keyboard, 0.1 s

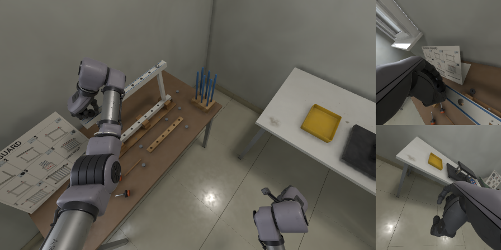R 365 718 76, 0 100 0, 86 0 52, 17, tips 15 24 109, 23 69 110, 5 44 74, -11 40 66, -27 37 60. L -399 559 383, 1 100 1, 94 -1 34, 28, tips 15 -25 124, 22 -68 125, 5 -68 126, -11 -40 66, -27 -38 59. Base. Head -6 60. Camera 923, 0 87 50, 100 0 0

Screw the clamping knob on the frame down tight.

L> e7 x18 thumb 1 -8 -4 index 0 4 -1 middle 0 3 -2
